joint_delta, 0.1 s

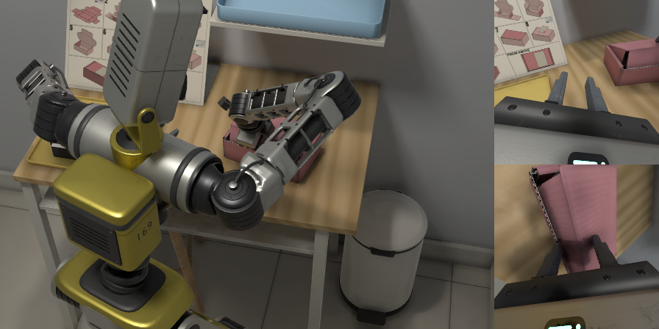R joints 105 12 -125 106 61 -57 13, 470 -23 102, 49 4 -87, 87 8 49, 54. L joints 59 54 -123 141 -41 -100 91, 359 194 120, 97 4 -26, -4 -95 -32, 32. Torso joints 375. Base. Camera -767 -771 1457, 59 38 -71, 53 -85 -1

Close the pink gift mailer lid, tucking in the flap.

R499504521445656514366510 L430578487492362545439500 T501
